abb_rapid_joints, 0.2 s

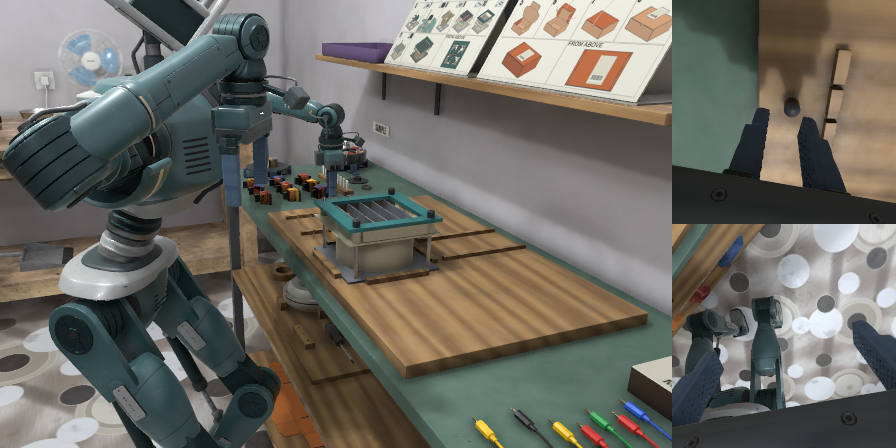R joints 113 68 -75 126 -60 113 -114, 299 -268 1099, 0 0 -100, 0 -100 0, 110. L joints 77 108 -88 118 -92 79 33, 270 500 877, 1 1 -100, 38 -92 0, 26. Torso joints 349. Base. Camera 586 -1072 1333, -18 93 -33, 98 19 1
T_ROB_R: MoveAbsJ [113.4,68.1,-75.5,126.2,-59.6,112.7,-114.5], vmax, fine, tool0;
T_ROB_R: g_MoveTo 110.0;
T_ROB_L: MoveAbsJ [77.1,108.1,-88.0,118.0,-91.9,78.7,32.8], vmax, fine, tool0;
T_ROB_L: g_MoveTo 25.9;
Set_torso [349.5];
Set_base [0.0,0.0,0.0];

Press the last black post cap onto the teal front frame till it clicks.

T_ROB_L: MoveAbsJ [77.1,108.0,-88.0,118.0,-91.9,78.8,32.9], vmax, fine, tool0;
Set_base [-0.1,0.1,0.0];
